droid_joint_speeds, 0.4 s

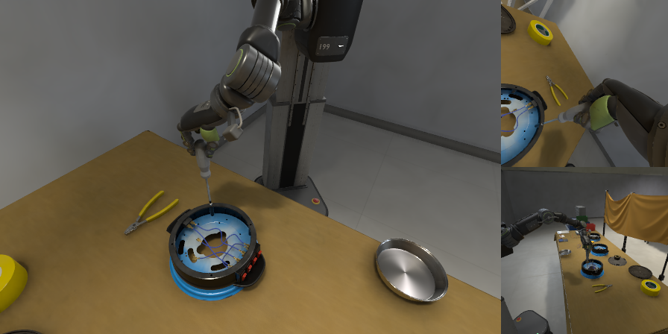R joints 121 20 -11 55 140 81 -73, 480 -452 261, -14 3 -99, -50 -86 4, 18, tips 18 31 113, 25 65 113, 9 66 114, -12 41 61, -26 46 51. Torso joints 832. Camera 909 -435 579, -73 16 -66, 20 98 2

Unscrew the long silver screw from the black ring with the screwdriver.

[0.52, -0.09, -0.17, 0.94, -0.46, -0.97, -0.41, 0.97, 0.000, 0.000, 0.000, 0.000, 0.000, 0.000, 0.000, 0.000, 0.000, 0.000, 0.000, 0.000, 0.000, 0.000, 0.000, -0.001]
